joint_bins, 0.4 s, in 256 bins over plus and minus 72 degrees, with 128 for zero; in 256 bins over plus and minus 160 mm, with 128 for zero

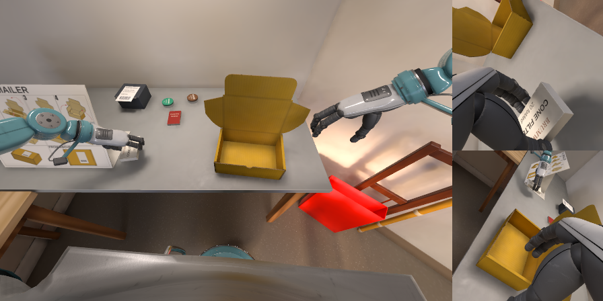R joints 57 60 -32 109 102 -87 -38, 436 -258 238, 0 0 -100, 18 98 0, 79, tips 15 0 124, 21 94 126, 4 94 125. L joints 67 79 -82 97 118 -39 -89, 469 382 76, 33 7 -94, -21 98 0, 53, tips 15 -12 124, 21 -80 125, 4 -80 125. Torso joints 291. Base. Head 4 55. Camera 146 5 555, 57 4 -82, 7 -100 0

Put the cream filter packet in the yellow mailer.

128 128 128 128 128 128 128 210 128 128 128 128 128 128 128 128 128 133 131 131 134 124 121 136 101 128 128 128 128 128 128 128 128 128 128 128 128 128 128 128
